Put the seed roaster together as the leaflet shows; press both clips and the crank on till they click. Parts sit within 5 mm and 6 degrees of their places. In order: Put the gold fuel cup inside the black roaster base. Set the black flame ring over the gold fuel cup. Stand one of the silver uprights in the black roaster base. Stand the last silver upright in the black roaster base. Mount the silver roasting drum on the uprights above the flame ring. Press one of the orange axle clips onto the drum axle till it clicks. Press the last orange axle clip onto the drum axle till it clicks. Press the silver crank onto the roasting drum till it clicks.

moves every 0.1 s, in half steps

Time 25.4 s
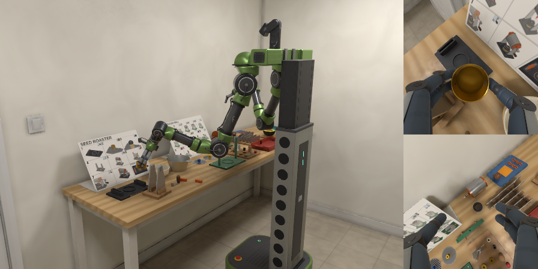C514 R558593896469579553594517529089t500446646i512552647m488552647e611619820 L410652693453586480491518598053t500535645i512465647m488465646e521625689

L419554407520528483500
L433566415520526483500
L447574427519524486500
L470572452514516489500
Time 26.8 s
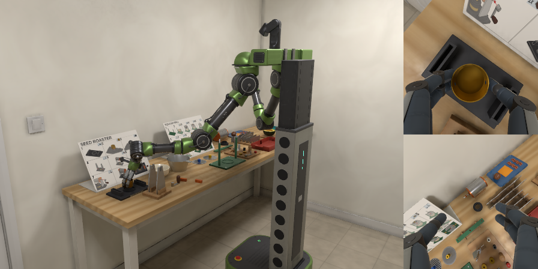C514 R558593896470579554594517529089t500446646i512552647m488552647e611619820 L395672676463593502511502599053t500535645i512465647m488465646e498611676

hold
hold
hold
hold
L505506504501502502500
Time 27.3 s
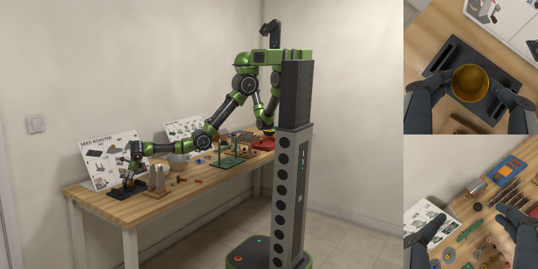C514 R558593896470579554594517529089t500446646i512552647m488552647e611619820 L395672676463593502511502599053t500535645i512465647m488465646e498611676

L508514509
L508522509
L506524506
L504522502
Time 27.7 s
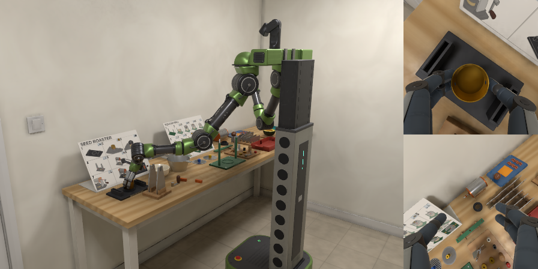C514 R558593896470579554594517529089t500446646i512552647m488552647e611619820 L396675678462593503512502599053t500535645i512465647m488465646e499611677

L503516501
hold
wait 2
L503500501t500494499i500506499m500505499
Lt500498500i500502500m500502500
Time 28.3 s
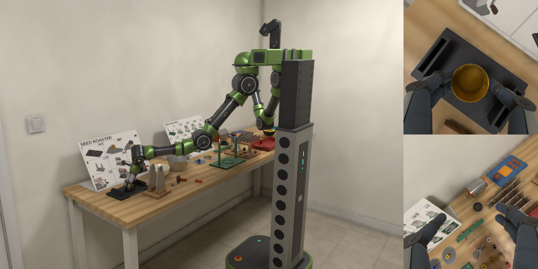C514 R558593896470579554594517529089t500446646i512552647m488552647e611619820 L396677678462593503512502599053t500535645i512465647m488465646e499611677

Lt500501500i500499500m500499500
Lt500502500i500498500m500498500
L502498499t500503500i500497500m500497500
Lt500504500i500496500m500496500
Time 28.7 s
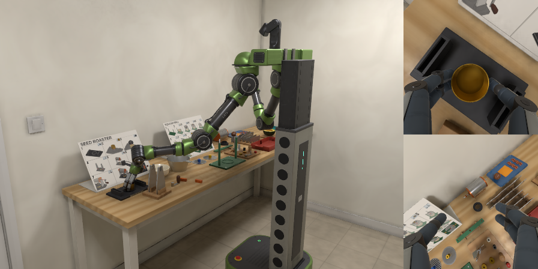C514 R558593896470579554594517529089t500446646i512552647m488552647e611619820 L396678678462593503512502599059t500538645i512462647m488463646e499611677

Lt500509500i500492500m500492500
hold
Lt500505500
hold
R503500501 L503494501
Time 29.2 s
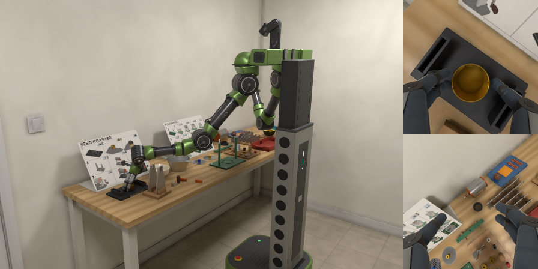C514 R558593896470579554594517529089t500446646i512552647m488552647e611619820 L396678678462593503512502599073t500546645i512455647m488456646e498611677

R501508502494508499500 L512476500
R497520507489516497500 L522454501t500496500i500504500m500504500
R490550518481526495500 L535426514501500497500i500502500m500503500
R482578528475534494500 L546408533504502495500t500497500i500503500m500503500
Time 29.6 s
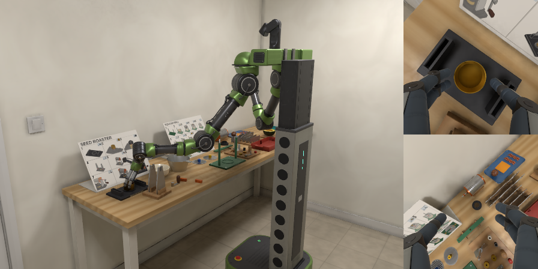C514 R557596897475582551596517521089t500446646i512552647m488552647e609619819 L399671678463593503512502599069t500543645i512457647m488458646e502614677

R476604536474538495500 L552404562507502489500t500497500i500502500m500502500
R473616540474540495500 L554410584509502485500t500499500m500501500
R473622540474538495500 L556422602513502483500
R475622539475536494500 L560430608514502482500t500501500
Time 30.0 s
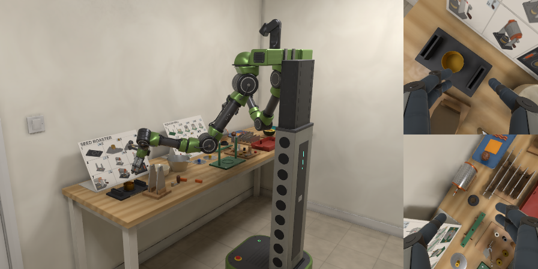C514 R553615903488590541599515495089t500446646i512552647m488552647e607620817 L408656691469595508513496599066t500541645i512459647m488459646e507618682

R475622539476534496500 L571438607516504488500
R478622540478534495500 L581442600516504495500
R478622540479534497500 L596444591512506504500
R478624537479534497500 L605444581510506513500
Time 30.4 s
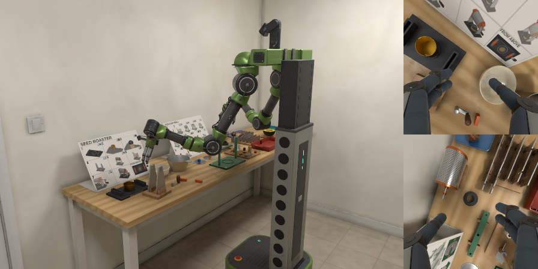C514 R548637910498596529596510474089t500446646i512552647m488552647e604618818 L420646709473595516515488598066t500542645i512459647m488459646e515622687

R480624536479534497500 L612442574509506518500
R482624535479532497500 L614442570507506522500
R486620530479532497500 L615440568505506523500
R490612525479530497500 L613440569503508524500
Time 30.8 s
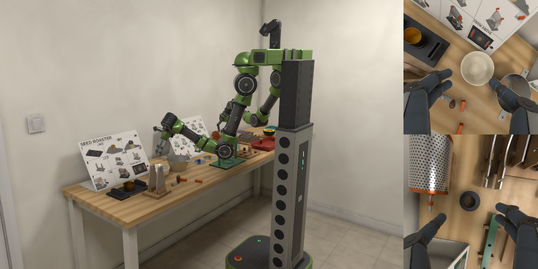C514 R545658916505599515589502455089t500446646i512552647m488552647e600614824 L439636722463591520520486597066t500542645i512459647m488459646e533629690

R496592517485522498500 L609440566503508524500
R502568511492514498500 L603442563505508523500
R505540504 L587452552505506520500
R503516501 L566466539505506516500
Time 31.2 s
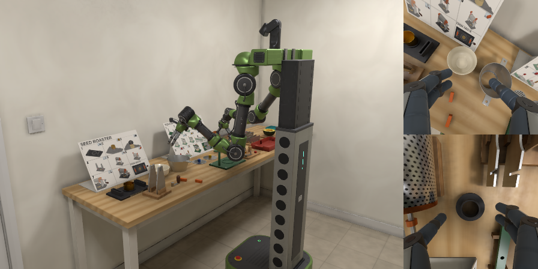C514 R545672918508599507584497446089t500446646i512552647m488552647e597609829 L456626733451584524526488596066t500542645i512459647m488459646e548632691

L540482522504504510500
hold
hold
hold
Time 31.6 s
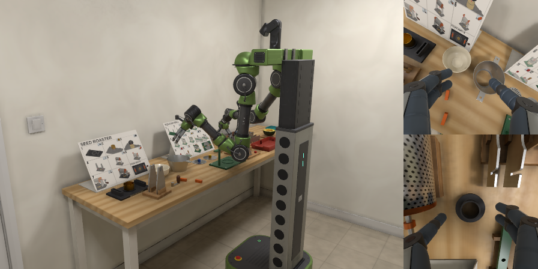C514 R545673918508599507584497445089t500446646i512552647m488552647e597609829 L461624736448582525528488595066t500542645i512459647m488459646e553632690

hold
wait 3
L501500497
R502496499
hold
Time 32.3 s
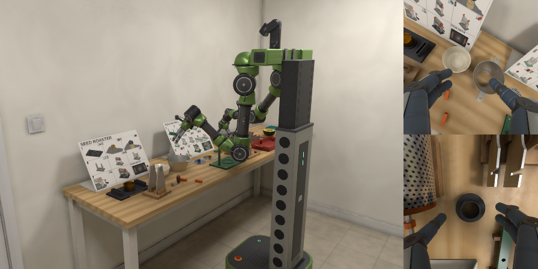C514 R545672918508599507584497445089t500446646i512552647m488552647e597609829 L461624736448582526528488595066t500542645i512459647m488459646e553632690

hold
R501512497t500501500i500499500m500499500
R500528496501500502500t500505500i500496500m500496500 L501500497
R500538496t500501500i500499500m500499500
